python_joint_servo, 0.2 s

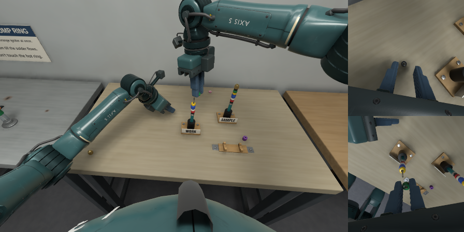R joints 103 7 -98 66 -75 99 4, 509 -31 185, -9 -13 -99, 81 -59 1, 14. L joints 43 22 -40 89 -131 71 -10, 584 71 41, 43 -46 -78, -74 -67 0, 30. Torso joints 404. Base. Head 5 45. Camera 110 7 474, 70 6 -71, 9 -100 0
right.servo_j([1.801, 0.127, -1.706, 1.156, -1.313, 1.724, 0.076])
right.gripper.move(0.014)
left.servo_j([0.751, 0.386, -0.693, 1.548, -2.278, 1.237, -0.166])
left.gripper.move(0.030)
torso.move(0.404)
base.move(0.000, 0.000, 0.000)
head.move(0.091, 0.791)

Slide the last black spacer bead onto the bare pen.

right.servo_j([1.798, 0.115, -1.706, 1.142, -1.315, 1.723, 0.073])
right.gripper.move(0.009)
left.servo_j([0.755, 0.375, -0.698, 1.524, -2.281, 1.224, -0.174])
